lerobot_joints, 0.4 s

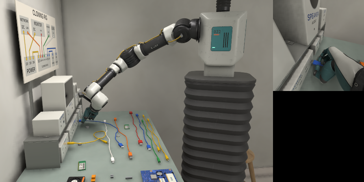R joints -27 65 63 -154 68 -18, 119 -738 24, 21 -48 -85, -90 -44 3, 5, tips 19 33 106, 19 59 108, 7 46 62, -10 44 55, -22 42 50. Torso joints 446. Base. Camera 1161 -30 470, -92 -33 -21, -33 94 0
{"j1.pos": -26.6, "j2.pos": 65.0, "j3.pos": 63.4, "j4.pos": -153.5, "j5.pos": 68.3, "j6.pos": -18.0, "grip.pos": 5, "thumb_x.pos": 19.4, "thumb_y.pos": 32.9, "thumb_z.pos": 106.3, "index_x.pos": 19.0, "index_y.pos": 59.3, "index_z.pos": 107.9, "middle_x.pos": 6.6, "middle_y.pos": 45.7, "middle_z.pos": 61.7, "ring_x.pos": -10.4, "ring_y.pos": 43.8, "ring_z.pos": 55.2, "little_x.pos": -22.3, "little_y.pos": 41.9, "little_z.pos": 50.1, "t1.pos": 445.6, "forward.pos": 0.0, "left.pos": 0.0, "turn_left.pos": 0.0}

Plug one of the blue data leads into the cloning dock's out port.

{"j1.pos": -25.9, "j2.pos": 64.6, "j3.pos": 62.9, "j4.pos": -154.2, "j5.pos": 68.1, "j6.pos": -18.2, "grip.pos": 0, "thumb_x.pos": 19.5, "thumb_y.pos": 39.2, "thumb_z.pos": 103.0, "index_x.pos": 20.1, "index_y.pos": 51.2, "index_z.pos": 103.7, "middle_x.pos": 6.7, "middle_y.pos": 45.8, "middle_z.pos": 61.6, "ring_x.pos": -10.2, "ring_y.pos": 43.7, "ring_z.pos": 55.5, "little_x.pos": -21.8, "little_y.pos": 42.0, "little_z.pos": 50.0, "t1.pos": 445.5, "forward.pos": 0.0, "left.pos": 0.0, "turn_left.pos": 0.0}
